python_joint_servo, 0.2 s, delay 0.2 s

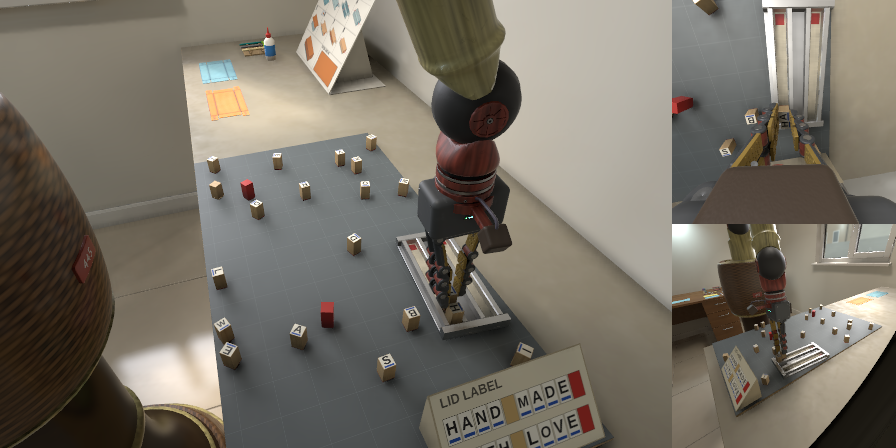R joints 6 46 32 75 2 22 -99, 669 -61 76, 8 0 -100, 100 2 8, 17. Torso joints 416. Camera 443 -407 522, 14 75 -65, 98 -20 -2
arm.servo_j([0.102, 0.808, 0.557, 1.307, 0.031, 0.385, -1.723])
arm.gripper.move(0.017)
torso.move(0.416)

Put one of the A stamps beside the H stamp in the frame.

arm.servo_j([0.104, 0.845, 0.549, 1.277, 0.027, 0.405, -1.722])
arm.gripper.move(0.014)
